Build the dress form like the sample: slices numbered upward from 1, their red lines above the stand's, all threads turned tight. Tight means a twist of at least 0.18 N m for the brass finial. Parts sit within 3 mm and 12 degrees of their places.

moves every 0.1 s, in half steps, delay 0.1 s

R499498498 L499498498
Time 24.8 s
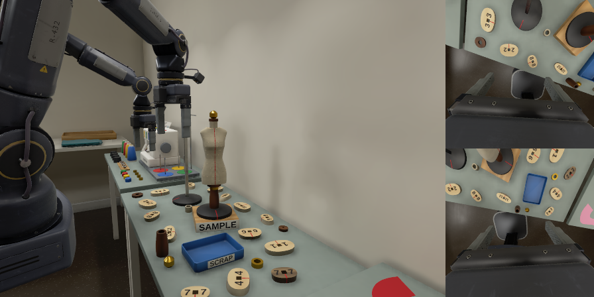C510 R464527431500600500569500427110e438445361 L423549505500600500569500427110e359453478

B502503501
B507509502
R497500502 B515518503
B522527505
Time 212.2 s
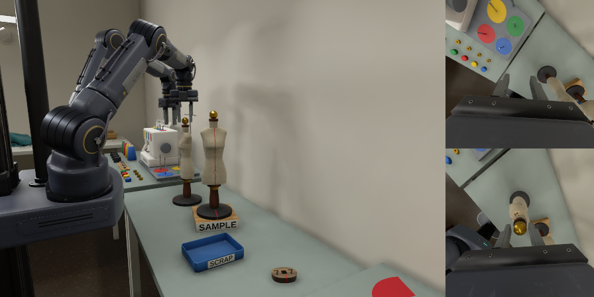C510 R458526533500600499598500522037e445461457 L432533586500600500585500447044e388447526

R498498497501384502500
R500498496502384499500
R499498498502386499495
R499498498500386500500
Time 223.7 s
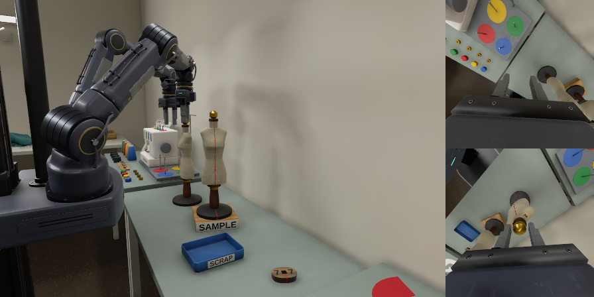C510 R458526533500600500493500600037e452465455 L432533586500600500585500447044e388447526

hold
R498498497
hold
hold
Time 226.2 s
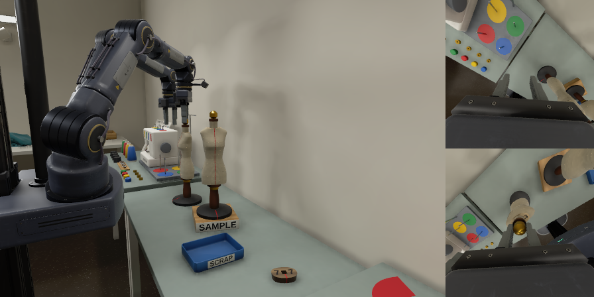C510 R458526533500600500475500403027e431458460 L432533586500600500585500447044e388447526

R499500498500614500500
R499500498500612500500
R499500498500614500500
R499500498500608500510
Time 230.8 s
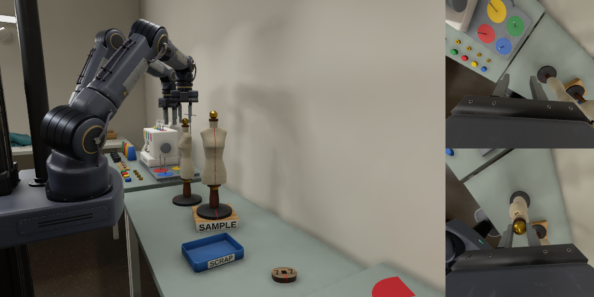C510 R458526533500600500600500490027e443460456 L432533586500600500585500447044e388447526

R499500498500616500500
R499500498500614500500
R499500498500616500500
R499500498500614500500
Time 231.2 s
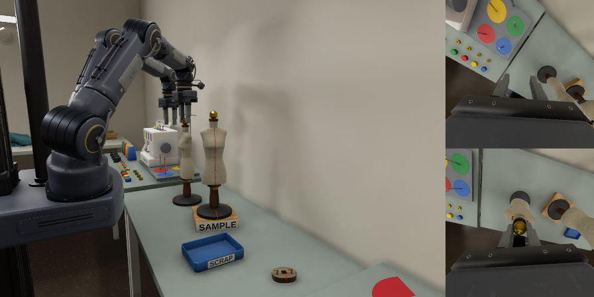C510 R458526533500600501558501419027e437458458 L432533586500600500585500447044e388447526

R501500497500616500500
R501500497500616500500
R501500497500614500500
R501500497500616500500
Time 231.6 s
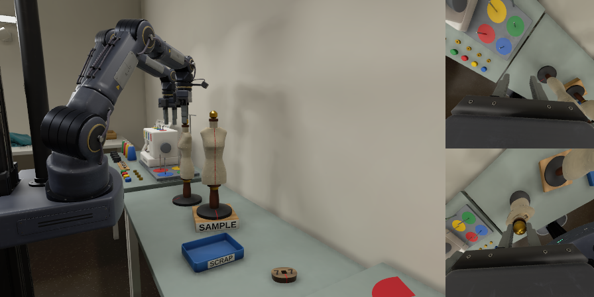C510 R458526533500600501477501403027e432457460 L432533586500600500585500447044e388447526

R501500497498616501500
R501500497498616501500
R501500497499616498500
R500500496499608498510
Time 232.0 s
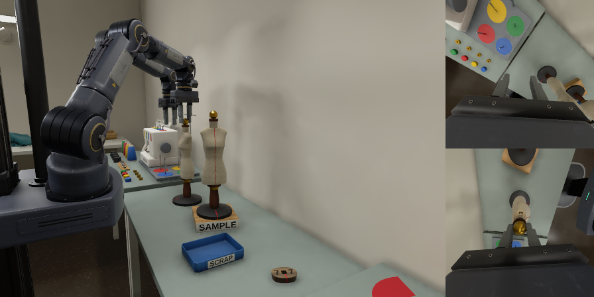C510 R458526533500600500411500455027e427458462 L432533586500600500585500447044e388447526

R500500496500572500500
R500500496500524500500
R500500496500460500500
R500500496500408500500
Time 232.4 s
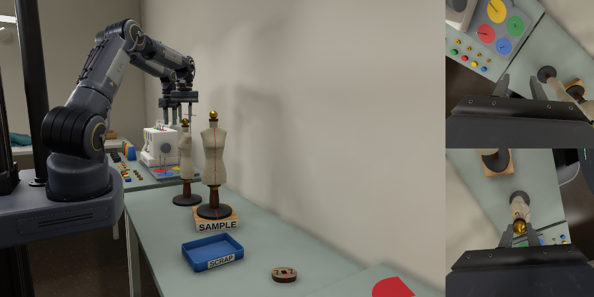C510 R458527533500600500404500473037e425458462 L432533586500600500585500447044e388447526

R499496498500384500500
R499496498500382500500
R499498498502380499500
R498498497502380499500
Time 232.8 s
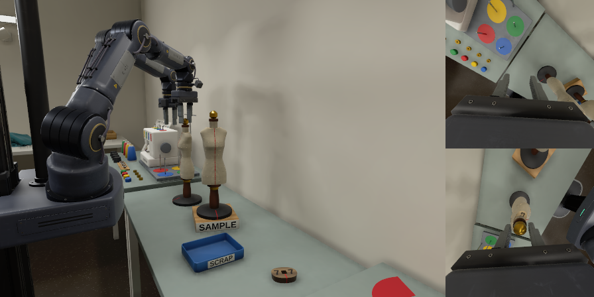C510 R458527533500600500458500409037e431458460 L432533586500600500585500447044e388447526

R498498497500380500500
R500498496500382500500
R501498497500380500500
R499498498500382500500
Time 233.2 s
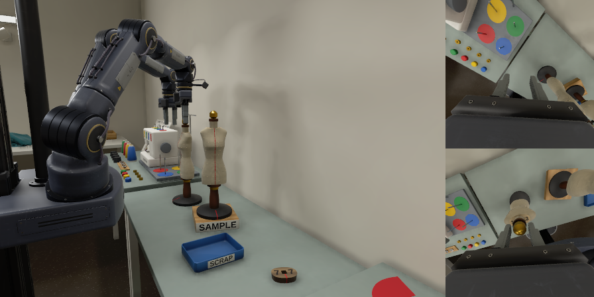C510 R458526533500600500544500410037e437458458 L432533586500600500585500447044e388447526

R499500498500382500500
R498500497500380500500
R498498497500382500500
R498498497500380500500
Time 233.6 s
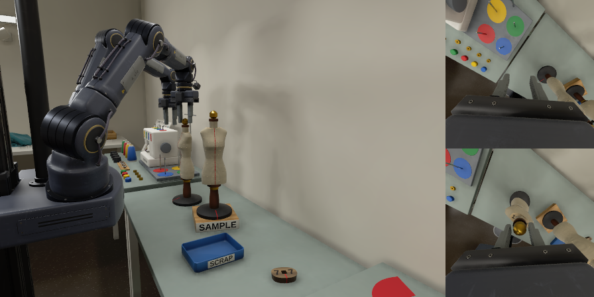C510 R458526533500600500597500477037e442460457 L432533586500600500585500447044e388447526

R500498496500380500500
R500498496500384500500
R499498498500382500500
R499500498500382500500
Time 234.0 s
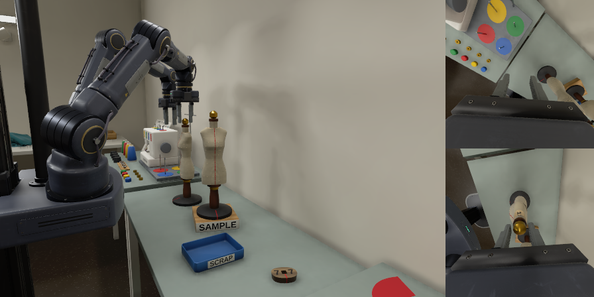C510 R458526533500600500579500562037e447462456 L432533586500600500585500447044e388447526

R498498497500382500500
R500498496501380502495
R499498498501382502500
R499500498502388499500
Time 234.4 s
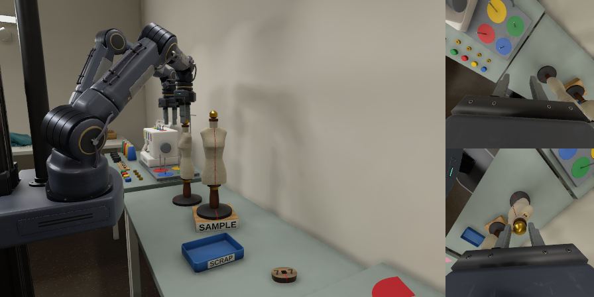C510 R458526533500600500502500600037e452464455 L432533586500600500585500447044e388447526

R498498497502432499500
hold
hold
hold
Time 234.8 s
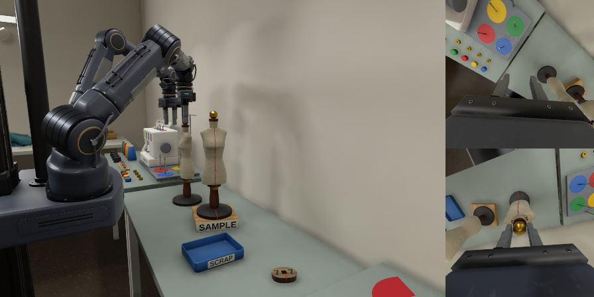C510 R458526533500600500472500596032e453465455 L432533586500600500585500447044e388447526

R501500497500500500500
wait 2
R498498497
hold
R498498497500502500484
R499498498500506500500
R499498498500532500500
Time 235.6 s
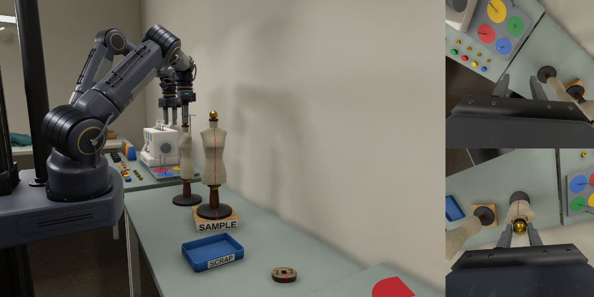C510 R458526533500600500473500596032e453465455 L432533586500600500585500447044e388447526

R498500497500576500500
R498500497500606500500
R498500497500612500500
R499500498500600500500
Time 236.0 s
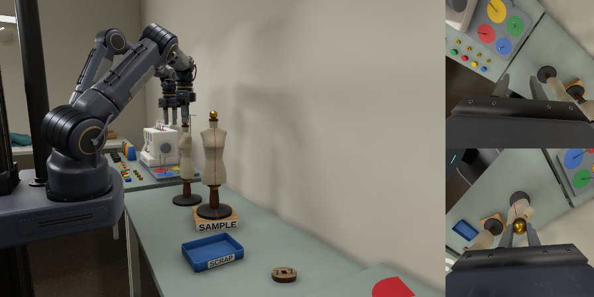C510 R458526533500600500531500595027e449463455 L432533586500600500585500447044e388447526

R499500498500568500500
R499500498500546500500
R499500498500540500500
R499498498500538500500
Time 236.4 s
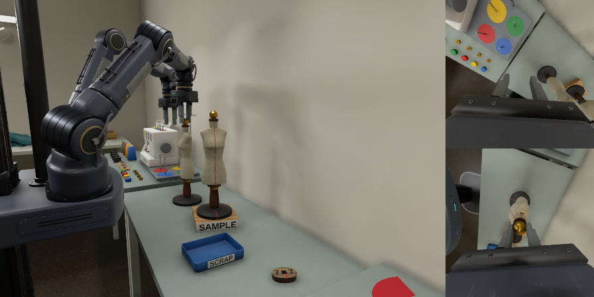C510 R458526533500600500572500569027e447462456 L432533586500600500585500447044e388447526

R499498498500538500500
R499498498500556500500
R499498498500584500500
R499498498500588500500
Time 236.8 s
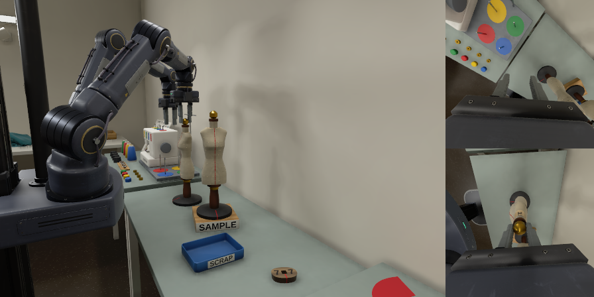C510 R458526533500600500593500537027e444460456 L432533586500600500585500447044e388447526

R499498498500568500500
R499498498500546500500
R499498498500540500500
R499498498500538500500
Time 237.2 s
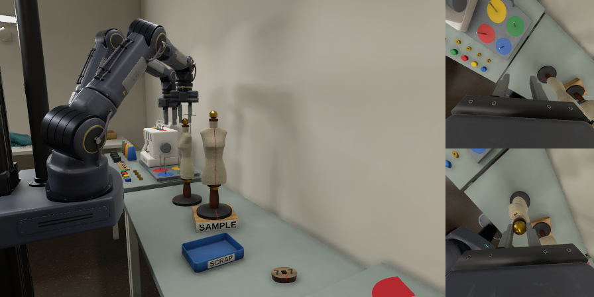C510 R458526533500600500600500490027e442459457 L432533586500600500585500447044e388447526

R499498498500538500500
R499498498500554500500
R499498498500586500500
R499498498500596500500
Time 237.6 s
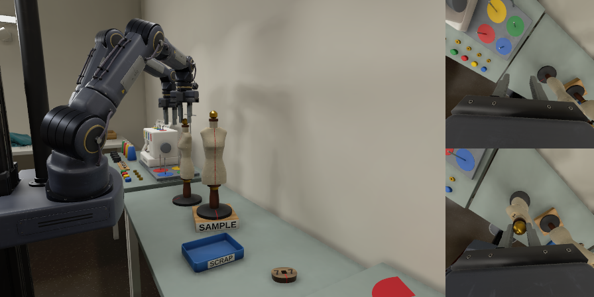C510 R458526533500600500589500454027e439459457 L432533586500600500585500447044e388447526

R499498498500582500500
R499498498500554500500
R499498498500534500500
R499498498500524500500
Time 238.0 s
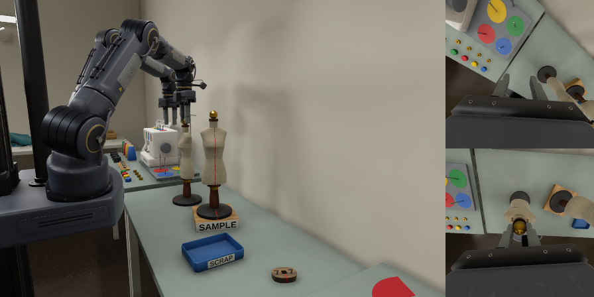C510 R458526533500600500553500415027e436458458 L432533586500600500585500447044e388447526

R499498498500520500500
R499498498500492500500
hold
hold
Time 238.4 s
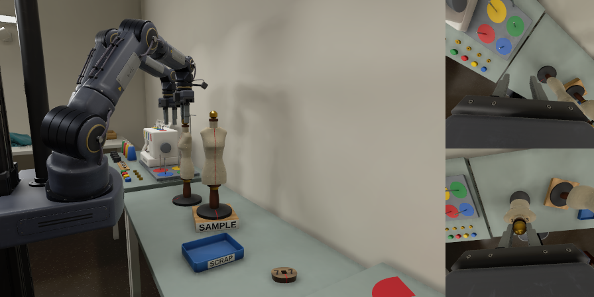C510 R458526533500600500549500413027e436458458 L432533586500600500585500447044e388447526

hold
hold
R499498498500516500500
R499498498500532500500
R499498498500536500500
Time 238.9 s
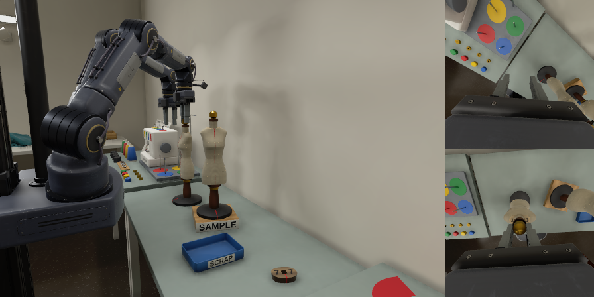C510 R458526533500600500543500410027e436458458 L432533586500600500585500447044e388447526

R498498497500530500500
R499498498500518500500
hold
hold
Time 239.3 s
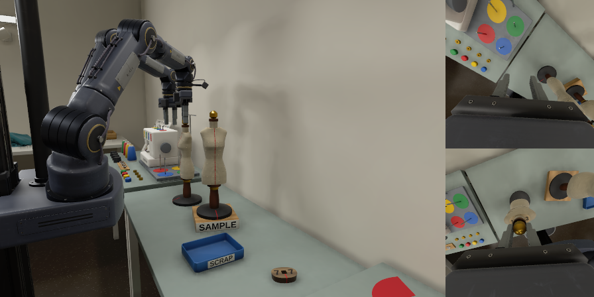C510 R458526533500600500527500404027e435458459 L432533586500600500585500447044e388447526

R498498497500500500517
hold
R499498498500498500500
hold
R500498496
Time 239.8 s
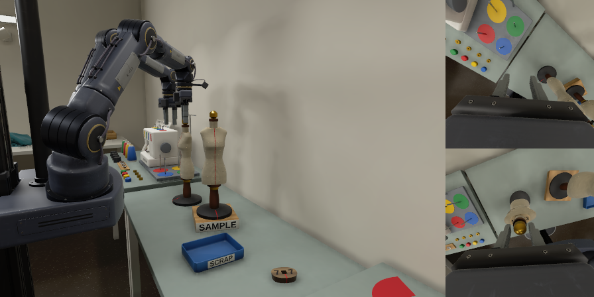C510 R458526534500600500528500404044e435458459 L432533586500600500585500447044e388447526

R500496496
R500480496
R500464496
R499454494
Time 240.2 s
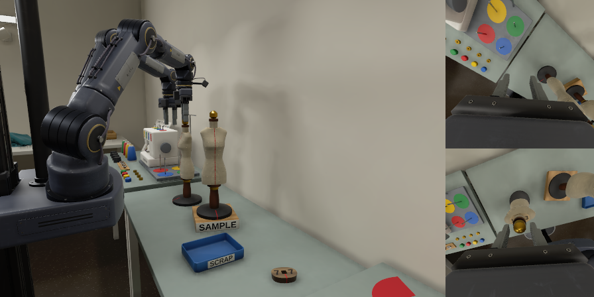C510 R458523533500600500528500404044e435457458 L432533586500600500585500447044e388447526

R499454487
R497462453500496500500
R496470412500492500500
R496476385501490502500
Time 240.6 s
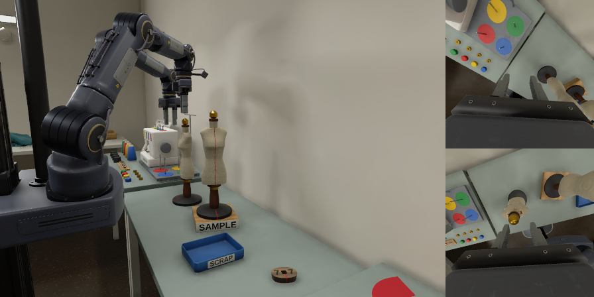C510 R458515524500600500531500405044e434451449 L432533586500600500585500447044e388447526

R496482381499490503500
R495484377498488501500
R495486379498488501500
R495488377498488501500
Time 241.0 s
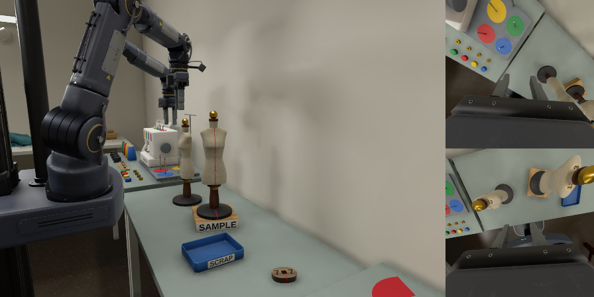C510 R457511498499600500539501408044e432442425 L432533586500600500585500447044e388447526

R497490376498488501500
R497492376499490498500
R496494378499492498500
R497498392499494498500
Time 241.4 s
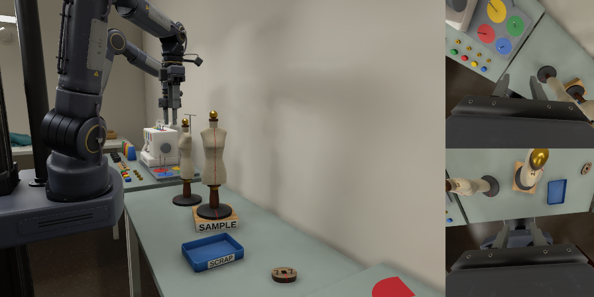C510 R457510472500600500546500411044e427441400 L432533585500600500585500447044e388447526

R498500408499496498500
R498500436
R498500462500498500500
R500500484
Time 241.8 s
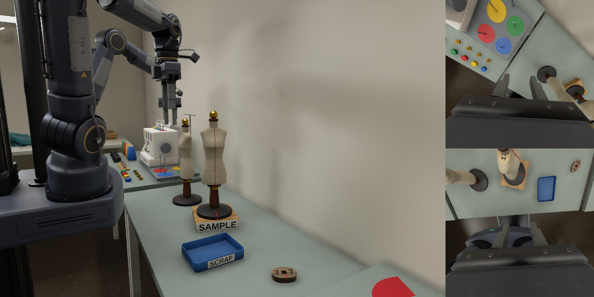C510 R457510457500600501548500412044e423443386 L432533585500600500585500447044e388447526

hold
hold
R497498499
hold
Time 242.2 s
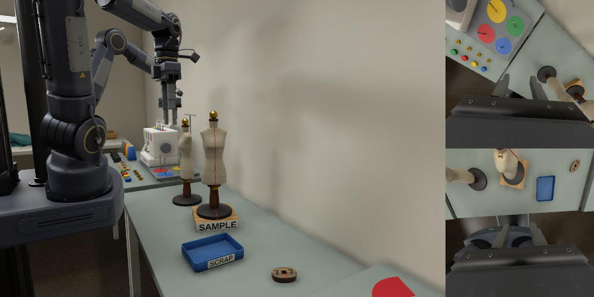C510 R457510457500600500548500412044e423443386 L432533585500600500585500447044e388447526

hold
hold
R497498499
hold
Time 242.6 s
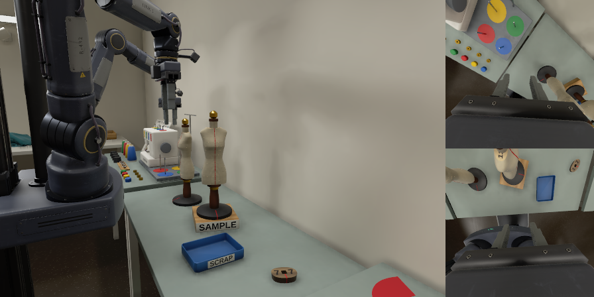C510 R457510457500600500548500412044e423443386 L432533585500600500585500447044e388447526

hold
